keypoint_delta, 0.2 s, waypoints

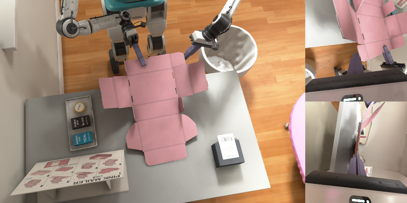R -23 1207 630, 39 23 -89, 5 -97 -23, 2. L 186 1194 665, -51 84 -18, -82 -54 -18, 0. Base. Camera 2083, 2 94 33, 100 -2 0

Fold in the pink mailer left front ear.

R505498500501496500500504502 L467462489510508503511506503 B500500500
